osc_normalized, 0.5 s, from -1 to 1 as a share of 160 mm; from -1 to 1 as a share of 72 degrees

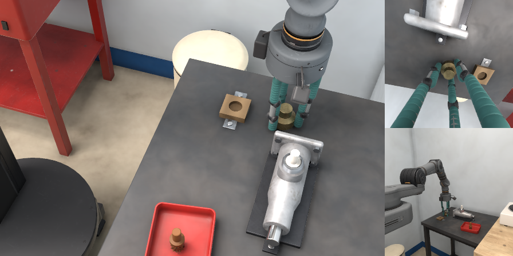R 653 135 16, 0 -1 -100, -55 -84 1, 41. Camera 687 -506 792, -19 57 -80, 95 31 0

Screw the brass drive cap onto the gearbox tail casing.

[0.019, -0.062, 0.321, 0.000, 0.000, 0.000, 0.51]
